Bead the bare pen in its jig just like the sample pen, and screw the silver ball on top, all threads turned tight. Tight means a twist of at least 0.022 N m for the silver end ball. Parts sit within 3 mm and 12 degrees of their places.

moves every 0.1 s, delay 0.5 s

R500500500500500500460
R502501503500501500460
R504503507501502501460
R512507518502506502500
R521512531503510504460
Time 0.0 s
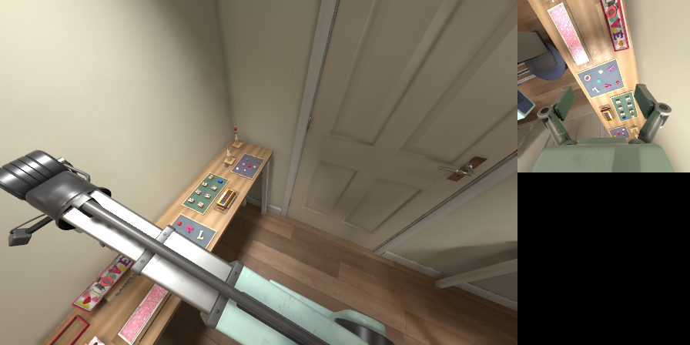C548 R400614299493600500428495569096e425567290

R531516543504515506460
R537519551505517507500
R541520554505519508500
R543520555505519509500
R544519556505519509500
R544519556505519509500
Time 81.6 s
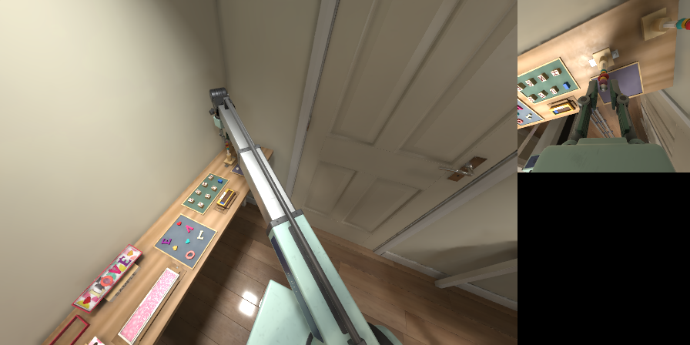C548 R457643443500600500560500580020e467590420

R500500500500433500500
R500500500500432500500
R500500500500432500500
R500500500500432500500
R500500500500433500500
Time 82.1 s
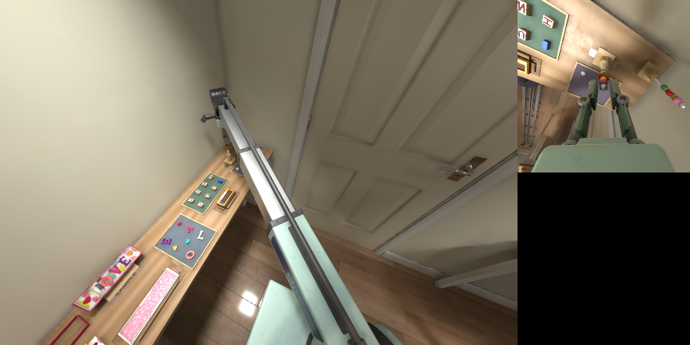C548 R457643443500600500473500596020e467590420

R500500500500433500500
R500500500500432500500
R500500500500432500500
R500500500500434500500
R500500500500441500500
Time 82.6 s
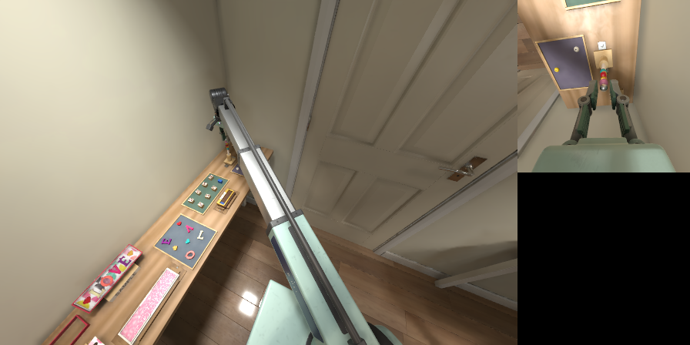C548 R457643443500600500405500533020e467590420

R500500500500451500500
R500500500500468500500
hold
hold
R500499500500498499486
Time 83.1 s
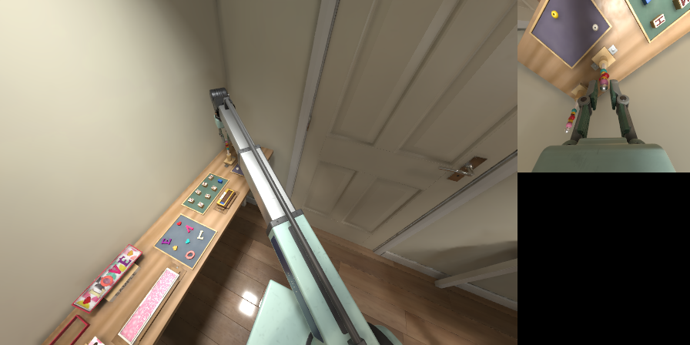C548 R457643443500600500418500442020e467590420

hold
R500500500500500500500
R500500500
hold
hold
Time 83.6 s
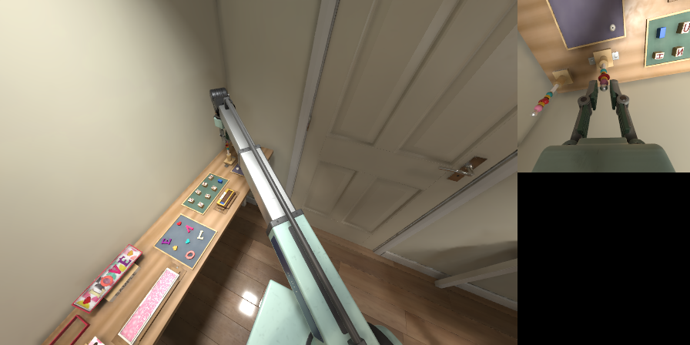C548 R457643443500600500444500417020e467590420

R500500500500501500500
R500500500500508500500
R500500500500516500500
R500500500500528500500
R500500500500538500500
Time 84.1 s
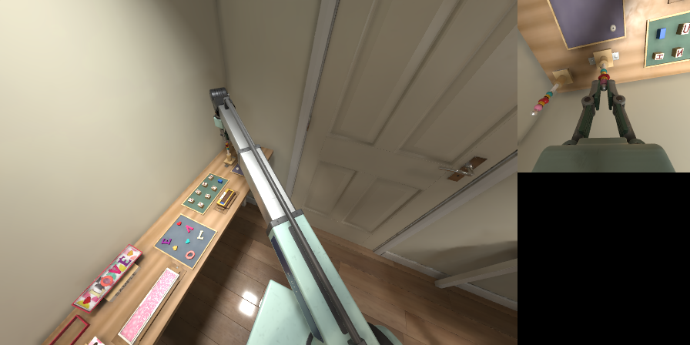C548 R457643443500600500444500417011e467590420

R500500500500551500500
R500500500500561500500
R500500500500567500500
R500500500500569500500
R500500500500570500500
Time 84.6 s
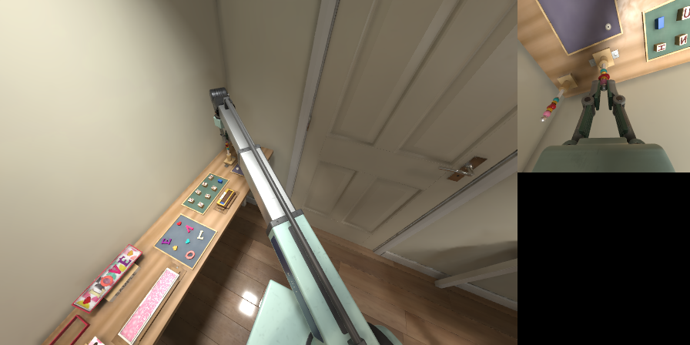C548 R457643443500600500424500435011e467590420

R500500500500571500500
R500500500500571500500
R500500500500571500500
R500500500500571500500
R500500500500571500500
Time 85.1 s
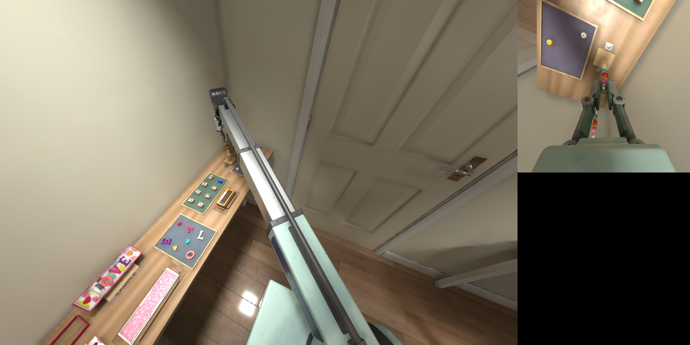C548 R457643443500600500402500520011e467590420

R500500500500571500500
R500500500500570500500
R500500500500562500500
R500500500500552500500
R500500500500534500500
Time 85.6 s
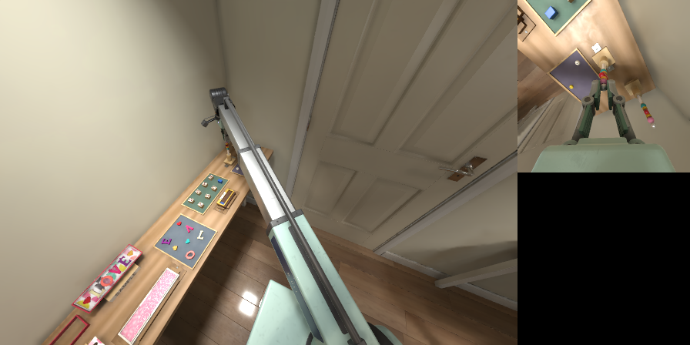C548 R457643443500600500465500593011e467590420

hold
hold
hold
hold
hold
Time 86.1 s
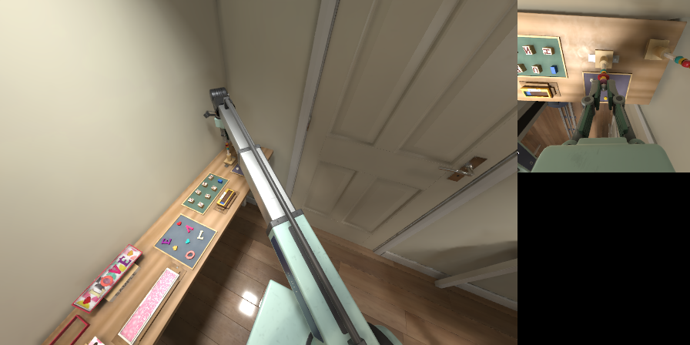C548 R457643443500600500544500590011e467590420

R500500500500500500511
hold
hold
hold
hold
hold
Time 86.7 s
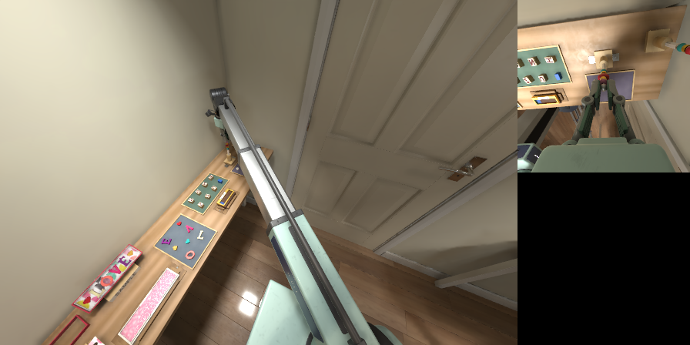C548 R457643443500600500549500587011e467590420

R500496500
R501491499501500502500
R505484497507501510500
R510480493513502521528
R516482489519503529500
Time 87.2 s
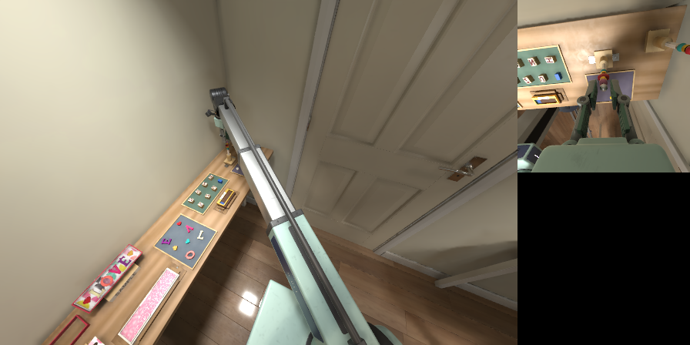C548 R457643443500600500549500587022e467590420

R519488487521503534500
R521493486522503536500
R522495486522503537500
R522496486520503534500
R521496487517502529500
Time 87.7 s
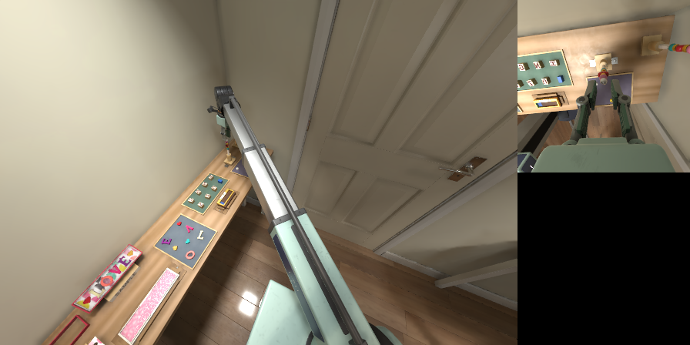C548 R459637441482598511550499586042e479587412

R517497490512502521500
R512498493508501512500
hold
R502500499501500502500
R501500500500500501500
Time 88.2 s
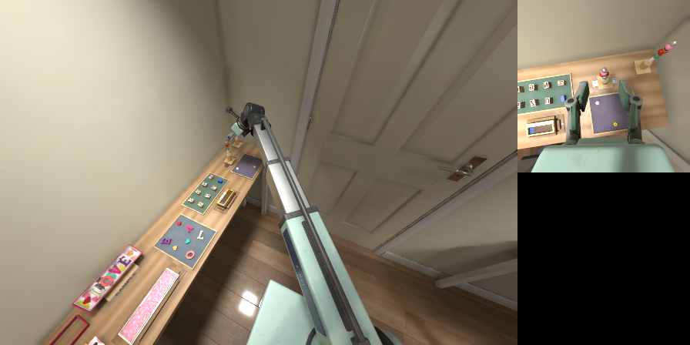C548 R468635435441571538554500584050e508599390

hold
R500500500
hold
hold
hold
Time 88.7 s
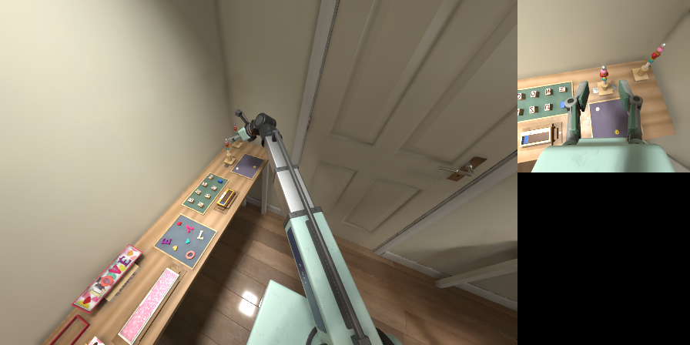C548 R471635434434562543555500584050e514603385

hold
hold
hold
hold
hold
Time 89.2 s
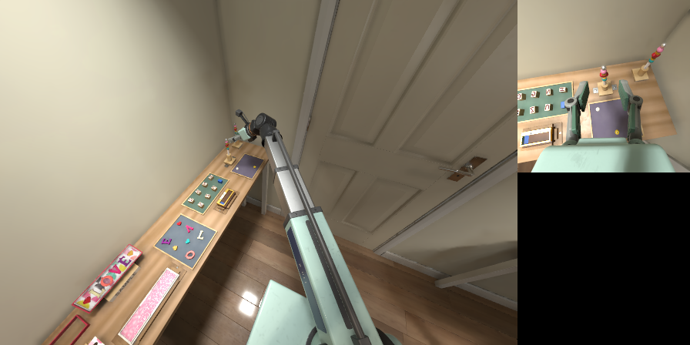C548 R471635434434562543555500584050e514603385

hold
hold
hold
hold
hold
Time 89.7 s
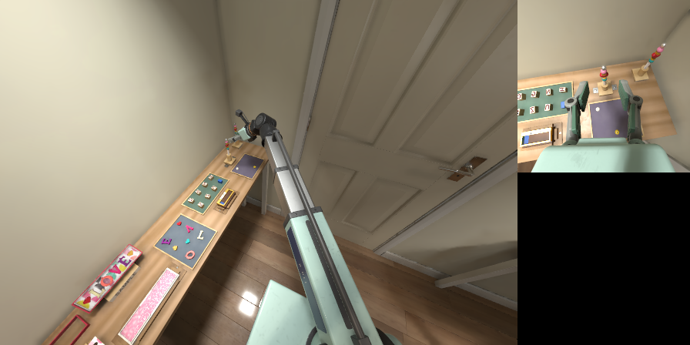C548 R471635434434562543555500584050e514603385

done
